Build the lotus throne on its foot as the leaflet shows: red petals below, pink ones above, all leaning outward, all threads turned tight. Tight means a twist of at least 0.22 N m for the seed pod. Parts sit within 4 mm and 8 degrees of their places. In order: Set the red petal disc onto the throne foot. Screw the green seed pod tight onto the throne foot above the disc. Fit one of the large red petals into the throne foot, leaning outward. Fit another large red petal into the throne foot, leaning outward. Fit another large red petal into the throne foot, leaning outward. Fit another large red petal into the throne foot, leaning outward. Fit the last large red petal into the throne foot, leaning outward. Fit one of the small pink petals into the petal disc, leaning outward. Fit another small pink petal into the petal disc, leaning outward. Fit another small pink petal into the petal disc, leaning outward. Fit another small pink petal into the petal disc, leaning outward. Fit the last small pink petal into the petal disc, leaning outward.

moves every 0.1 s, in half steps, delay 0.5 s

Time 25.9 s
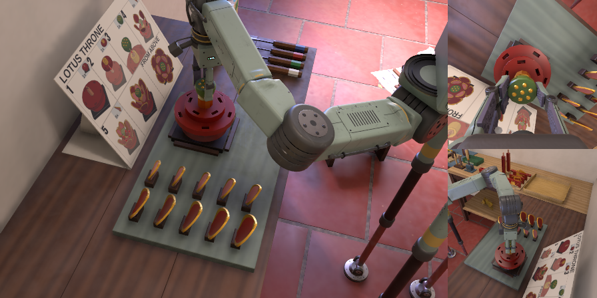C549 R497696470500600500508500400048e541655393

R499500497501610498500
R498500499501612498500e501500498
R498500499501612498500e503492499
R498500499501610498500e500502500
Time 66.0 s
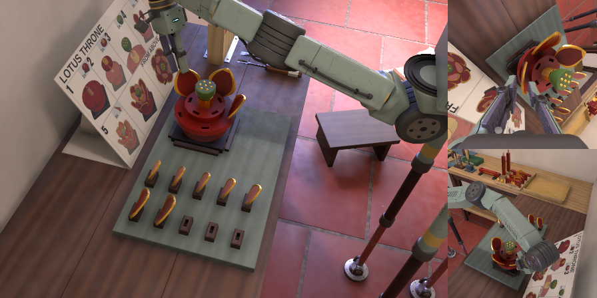C549 R480693491527591467556458429022e534644455

R507504402500570500500e510482356
R509508389500578500500e521494344
R512512384498584499500e530518332
R511516377498588499500e536548320
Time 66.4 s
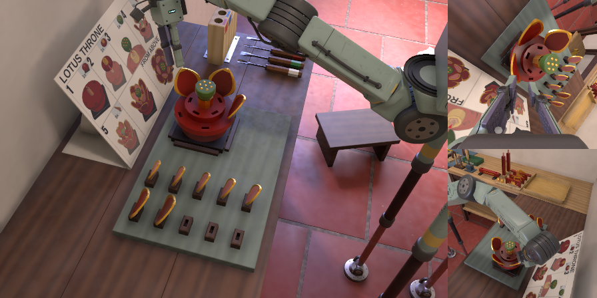C549 R479689481517590460534457416022e538634447

R510518374497588501500e555556323
R511520377497588501500e583542338
R512524379498588499500e601554348
R514528376498588499500e613586351
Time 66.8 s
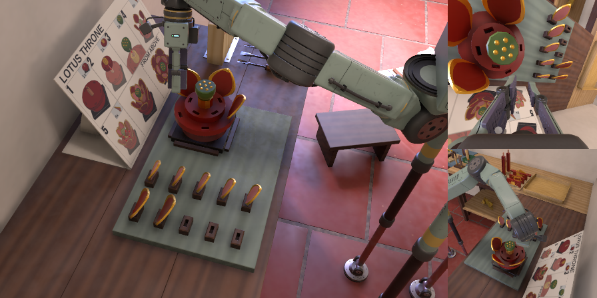C549 R481691458492590457483456412022e542633413

R512528379499586502500e621598374
R511530381499586502500
R512532387499582502500e622574429
R508534403499572502500e597562454
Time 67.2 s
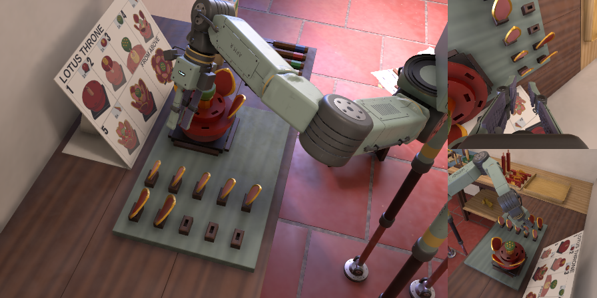C549 R483695432465589471432455443022e558645377

R505534417499562502500
R500526448497540501500
R499516477498518499500
R499508493498508499500
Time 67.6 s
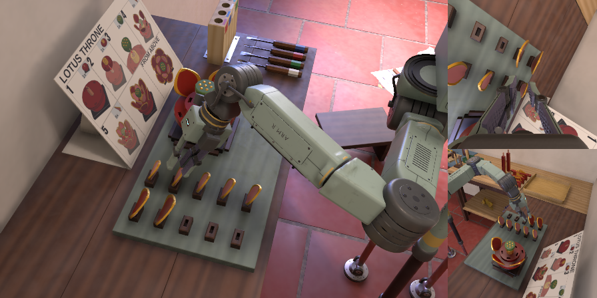C549 R486702407453588497412453494022e585664354

hold
hold
hold
R494512503
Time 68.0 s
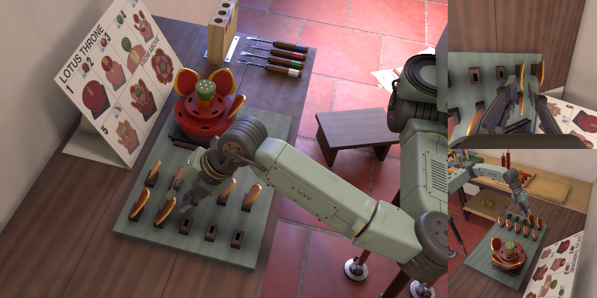C549 R486707394454588512415452522022e594674350

R486526504
R478542507
R474550507
R476548507
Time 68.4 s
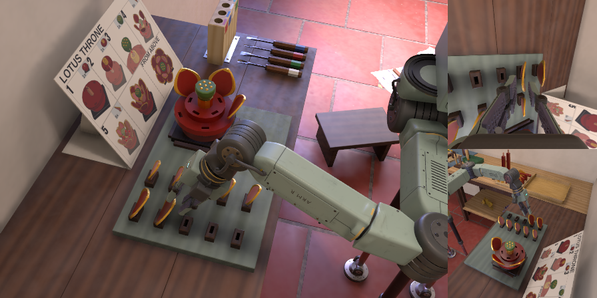C549 R486707394454588512415453523022e595674350

R481536506502498501478
R489520503
R496508500
hold
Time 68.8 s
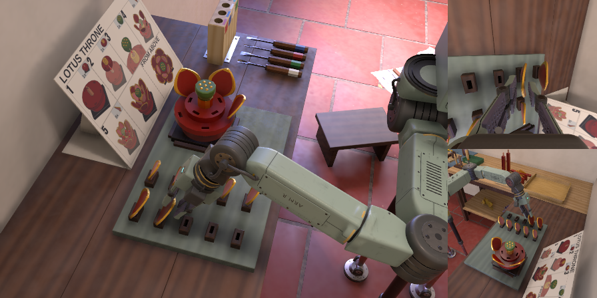C549 R482716395454588512415453523022e591677351

hold
R502488501
R502468501
R504430500
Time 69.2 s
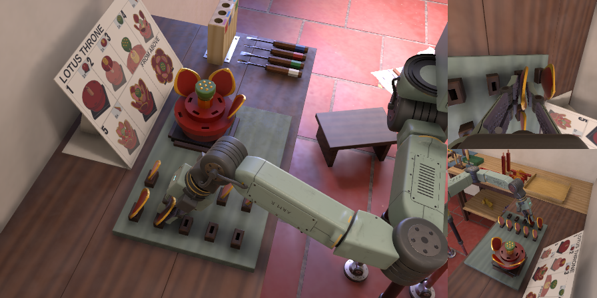C549 R479721396454588513415452522010e589680351

R504408500499496502500
R503414511500480500500
R501432523500460500500
R498462538498436499500
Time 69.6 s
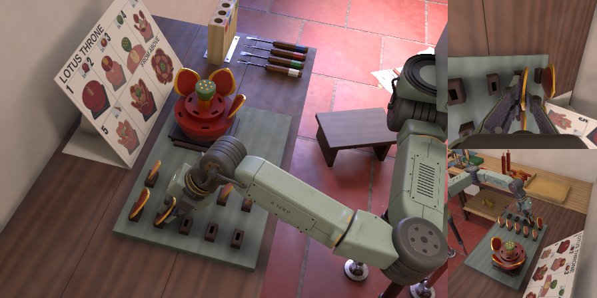C549 R479718396454588512415453522007e589678351

R497482548499418497500
R498490555501406498500e418430556
R497490562500394500500e398434577
R497492562500392500500
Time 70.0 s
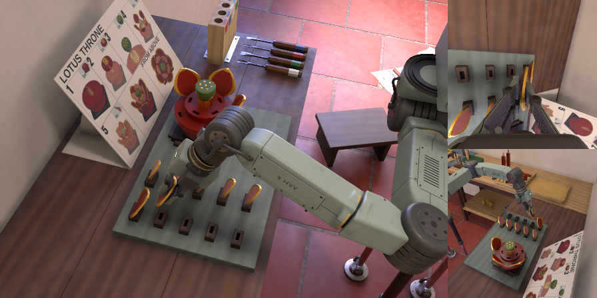C549 R480700398453588505413452508007e587666353

R498490564500390500500
R499494563500392500500
R499496565502392501500
R501498566502392501500
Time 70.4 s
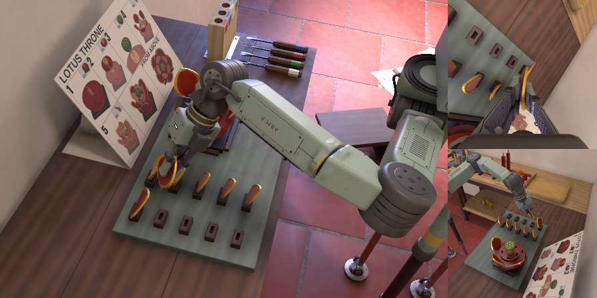C549 R480697409461588474426453452007e570651365

R501500566500394500500e437500602
R498502567500394500500e453488602
R498502569501392503500e467482596
R498504567501392503500e476490580
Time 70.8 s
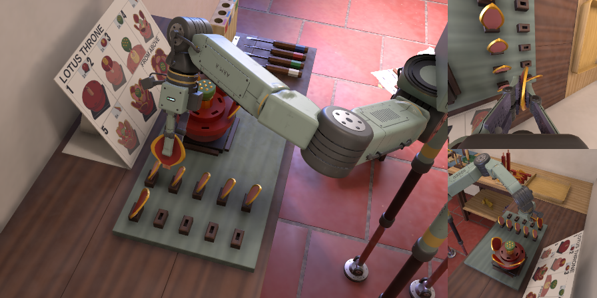C549 R479696422488589455477454415007e553645382

R498506567501394503500e480504559
R497508571501392503500e483516536
R496510568499394502500e490518511
R496514563499398502500
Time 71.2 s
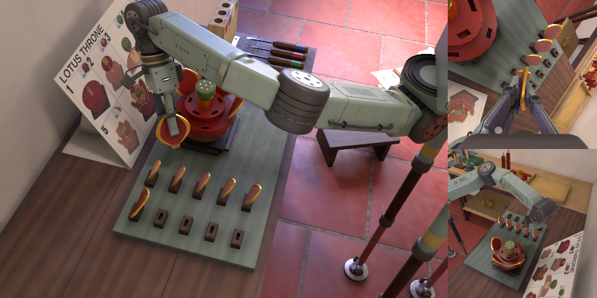C549 R479696437525589461546454424007e539644405

R497518557501414503500
R498518538502442501500
R499514520502466501500
R499508506502486501500
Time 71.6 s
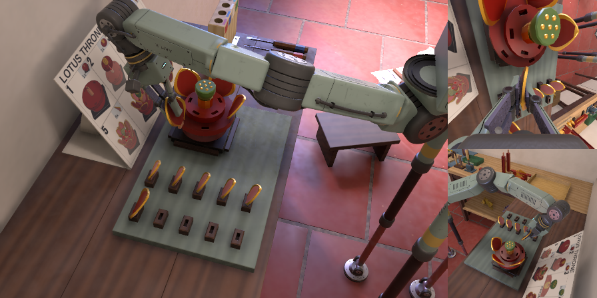C549 R479697452544589489587455480007e534645419

hold
R500500500
hold
hold
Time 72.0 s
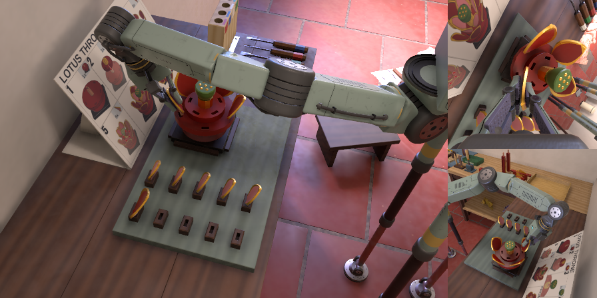C549 R478701462542589514584455530007e534646415

R500502500499500502500
R498506499
R498510499499500502500
R500512500
R500514500
R500518500
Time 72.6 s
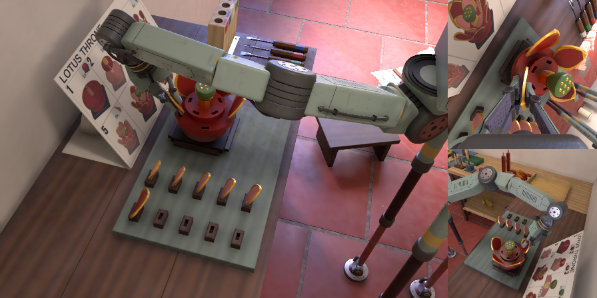C549 R478701462542590516584455532007e535646414

R500518500
R500514500
hold
hold
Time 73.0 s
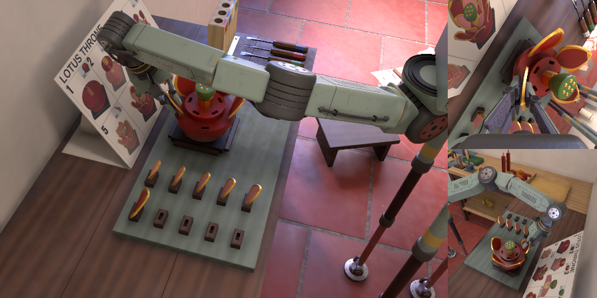C549 R478703462541590515584457532007e534647414

R500502500500500500515
hold
hold
hold
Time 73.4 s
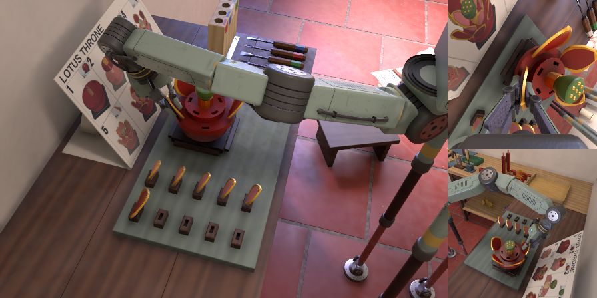C549 R478707462541590515584457532007e534648413

hold
hold
R495488497
R488472493
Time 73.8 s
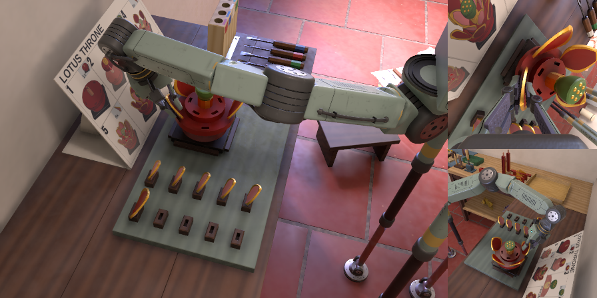C549 R478707462541590515584457532016e534648413

R472444490
R459424483499504502500
R468438483499512502500
R483464482499518502500
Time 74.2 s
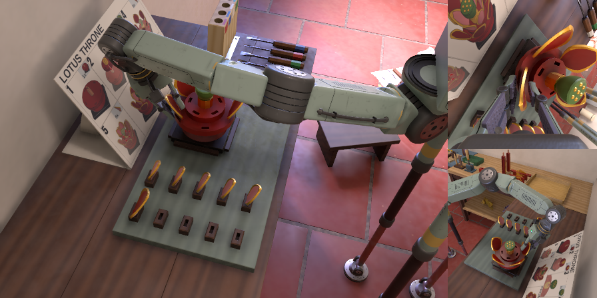C549 R478707462541590515584457532022e534648414

R490484481497522501500e498492546
R491484479498528504500e501476553
R494490468498552508500e508476523
R500506448501582512500e513476475
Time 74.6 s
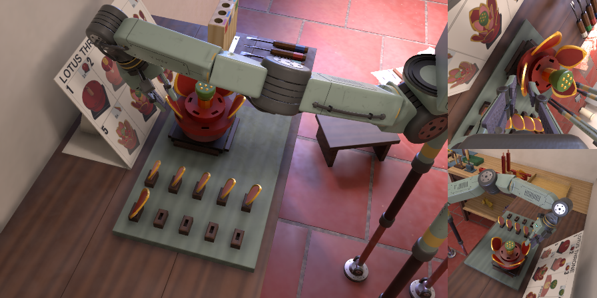C549 R472696460540590515585457531022e532648420

R503516438503600511500e522466446
R504516437503606511500e530462430
R504516437504610509500e536466419
R505516439506608506500e535484412
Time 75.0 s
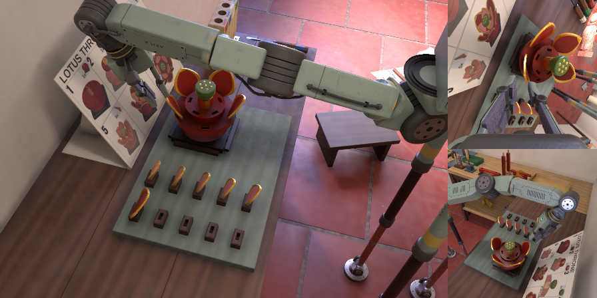C549 R469690455540591505591459513022e532645431

R503516438505610503500e534504401
R503518438504606502500e534516401
R503518438502608501500e541518402
R505518439498608499500e543534401
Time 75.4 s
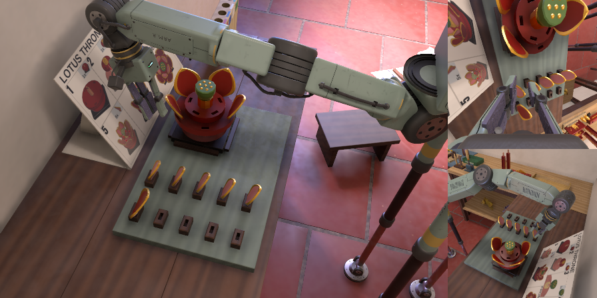C549 R470692444529594484582466454022e536639421

R503516438496610500500e550538402
R503518438495610502500e557550401
R505516439493608505500e567552404
R504518441492608507500
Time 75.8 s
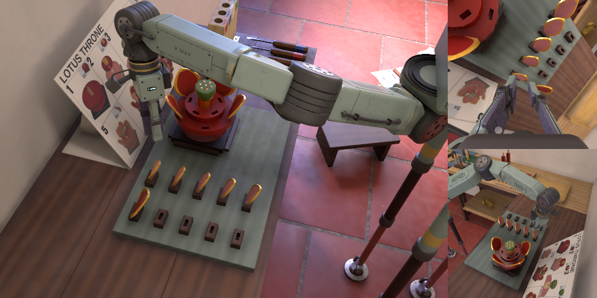C549 R470697428504596471515471406022e546640396

R503516443493608510500
R502516445495606513500
R502520449497596514500
R501524455500584513500
